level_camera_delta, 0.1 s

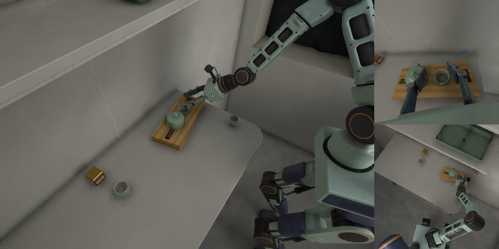R -9 635 710, -78 60 21, 26 0 97, 65. Camera 748, 0 75 66, 100 1 0

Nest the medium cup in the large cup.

R490453478500497500500
